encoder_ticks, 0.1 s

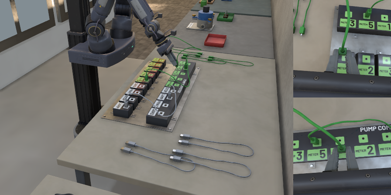R joints -21 33 -31 114 -15 0 8, 543 -239 108, 58 0 -82, 0 -100 0, 15. L joints -74 47 -29 111 -49 26 93, 420 -79 142, 58 1 -81, 0 -100 0, 15. Torso joints 526. Base. Camera 888 -1683 754, -29 81 -50, 94 33 0
1809,2425,1695,3342,1881,2046,2139,15,1206,2584,1721,3315,1493,2345,3105,15,526,0,0,2048

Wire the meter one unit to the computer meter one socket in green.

1838,2479,1718,3314,1888,2012,2144,0,1175,2674,1691,3308,1481,2280,3180,0,526,0,0,2048
